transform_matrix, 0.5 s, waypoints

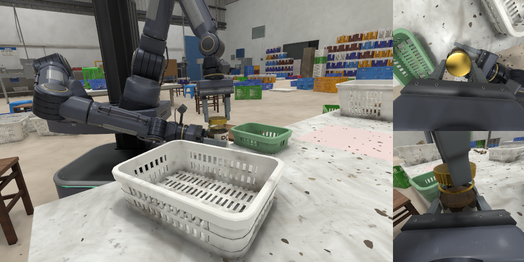R 224 480 410, 0 99 -17, 100 0 0, 69. L 222 464 485, 17 5 -99, 28 -96 0, 59. Camera 875 468 634, -95 -11 -28, -10 99 -5
right matrix: 0.000 1.000 -0.004 0.224 0.170 0.004 0.985 0.480 0.985 -0.001 -0.170 0.410; gripper: 0.069
left matrix: 0.946 0.278 0.165 0.222 0.273 -0.961 0.049 0.464 0.172 -0.001 -0.985 0.485; gripper: 0.059

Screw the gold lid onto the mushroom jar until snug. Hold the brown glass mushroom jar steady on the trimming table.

right matrix: -0.002 1.000 -0.002 0.225 0.169 0.003 0.986 0.480 0.986 0.001 -0.169 0.410; gripper: 0.059
left matrix: 0.971 0.167 0.168 0.222 0.165 -0.986 0.027 0.464 0.171 0.001 -0.985 0.478; gripper: 0.050
